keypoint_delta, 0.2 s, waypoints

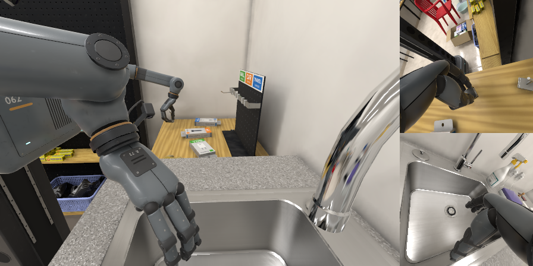R -62 247 207, 0 100 0, 79 0 -61, 96, tips 17 -13 122, 29 106 123, 6 107 125, -18 107 121. L -188 370 1075, 24 96 12, 86 -27 43, 16, tips 16 -31 124, 25 -63 125, 6 -63 125, -13 -56 121. Base. Camera 440, 0 40 92, 100 0 0

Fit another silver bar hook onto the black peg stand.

R500500500 L507494490493502495520495506t503489497i499506498m500505498r500500500 B500500500
